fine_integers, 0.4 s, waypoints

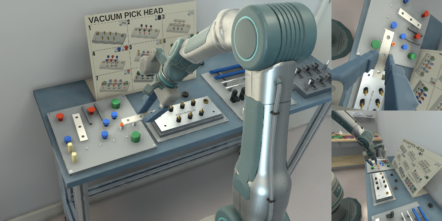R 525 -7 87, 24 31 -92, 97 -4 24, 21. Camera -151 403 824, 60 -44 -67, -51 -86 11
52511,-722,8719,-21450,-21343,-6209,2131

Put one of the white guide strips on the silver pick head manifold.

55453,-15871,9091,-21589,-21323,-6036,1643
